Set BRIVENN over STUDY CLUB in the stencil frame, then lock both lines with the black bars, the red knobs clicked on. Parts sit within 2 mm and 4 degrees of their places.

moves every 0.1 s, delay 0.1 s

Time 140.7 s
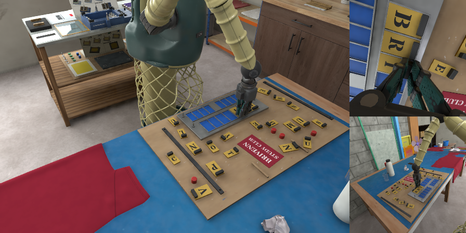C540 R583701501500600499554499416012e517543505

hold
R499501502500501500510
hold
hold
hold
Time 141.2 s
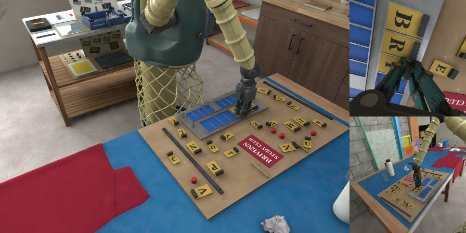C540 R583701502500600499553499415022e518543506

hold
hold
R501496500
R500491500
R498487496500501500500
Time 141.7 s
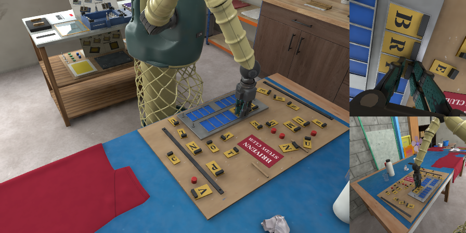C540 R583700501500600499553499415022e516542506

R494485490500504500503
R487488477500510500500
R479492464500516501500
R473496453501521501500e470504488
R469499446500524500500e469506486
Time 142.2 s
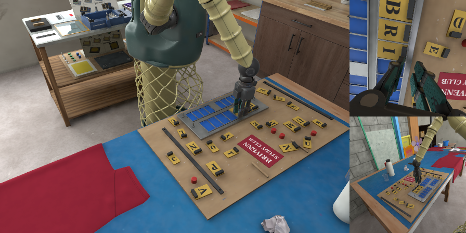C540 R576694489500600500536500407025e504541503

R466500443500525500500
R467500443500525500500
R467500443499526501500
R467500443499526501500e482509491
R468499443499525500500e481512489
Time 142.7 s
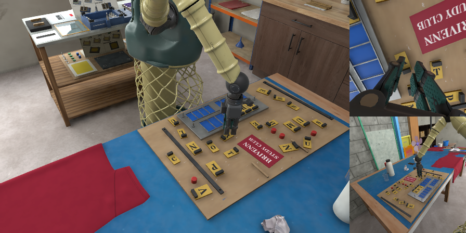C540 R556694454500600500483500401025e489546496

R467500443499525500500e484512489
R467500442499525501500e488513489
R467500443499525501500
R467500443499525501500
R467499443499525500500
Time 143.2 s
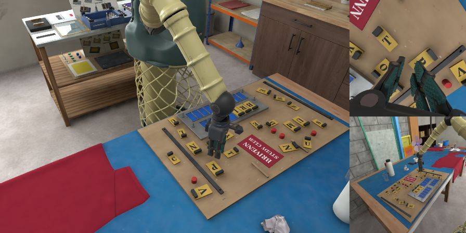C540 R537694422500600500439500421025e481554489

R468499444499525500500
R469500445499524501500e496524486
R473502452499521501500e498524487
R479503462499517500500
R487502477499511500500
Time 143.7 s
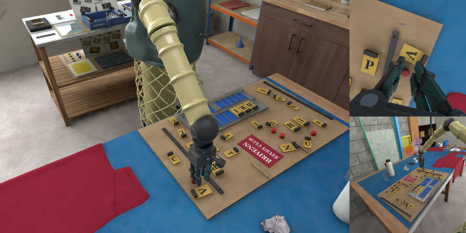C540 R523694396500600501413500450025e479567481

R495502490499505500500
R499501497
hold
hold
hold
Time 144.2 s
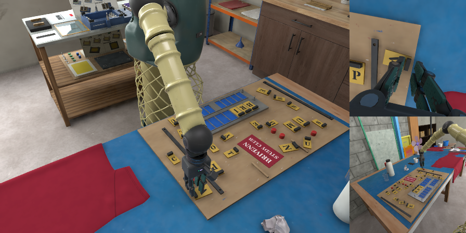C540 R520695391500600500410500457025e479569480

R501505501
R501510501
R501513501
R500514501
R500512501
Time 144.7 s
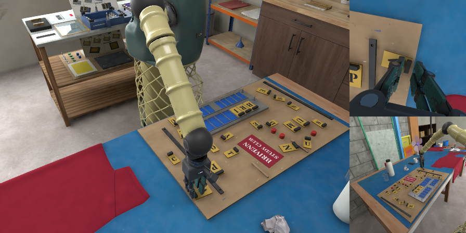C540 R520701391500600500410500457025e481572479

R500508501
R500503501
hold
R500499501500501500475
hold
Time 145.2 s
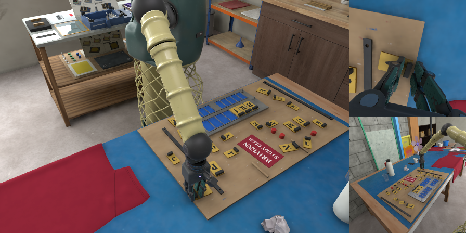C540 R520703391500600500410500457025e481573478

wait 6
R501499501
hold
hold
hold
R500494501
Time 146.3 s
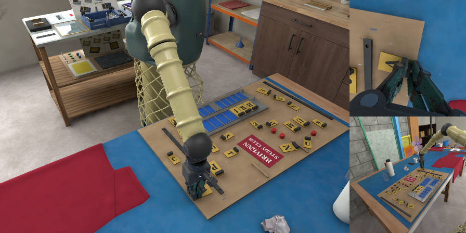C540 R520703391500600500409500457012e481573478

R500489502500499500500
R503483506500497500500
R507480513500494501500
R514479526500488501500
R521482540500482501500
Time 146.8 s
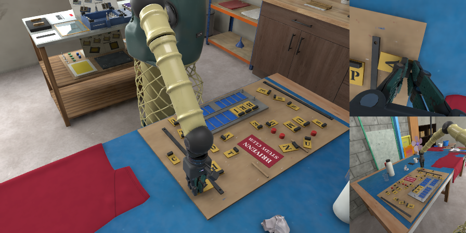C540 R522696395500600500413500451012e480565482

R526488551501477502500e500472516
R530494557501474502500
R531498559501472502500
R531499560501472502500
R531499560501472501500e510482513
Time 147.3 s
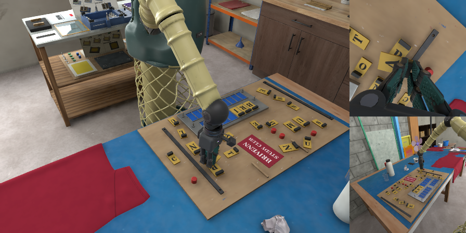C540 R537692424497600499445497416012e484550492

R531498560501472501500e510484512
R531499560501472502500e515485513
R531500559501472502500
R532499559500472501500
R531499560500472501500
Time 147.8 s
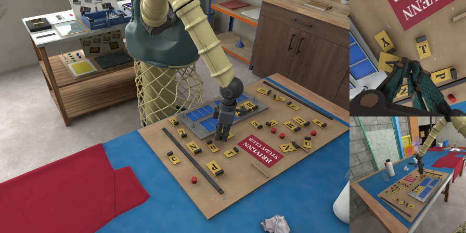C540 R556692460494600496502496400012e495541500

R531499560500473501500e524489516
R530500558500473501500e524490515
R527500552500475501500e524491515
R523500544500480500500e522494513
R516502530500486500500e516498508
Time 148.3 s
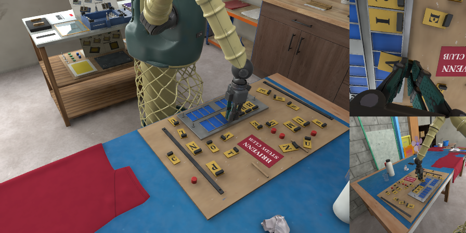C540 R570692488494600492545495411012e510535510

R509504517500492500500
R504505506
R501505502
hold
hold
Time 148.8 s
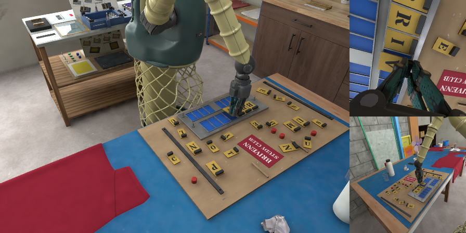C540 R573695495495599491554495416012e514535511

hold
R500504499
R500509498
R500510499
R500507500500500499500
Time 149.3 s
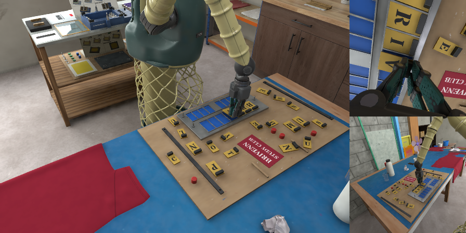C540 R573698494495600491554495416012e516537510

R500504500
R500503501
R501502503
R501501505
R500502503502500499500
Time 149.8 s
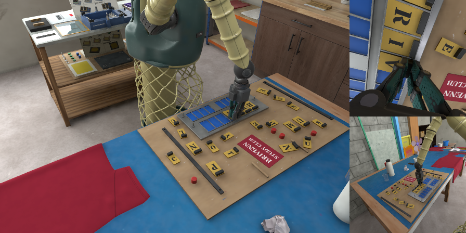C540 R573699495496600491554495416012e518537511

R500503501505500497500
R499504500507500497500
R499504500506500497500
hold
R500501501
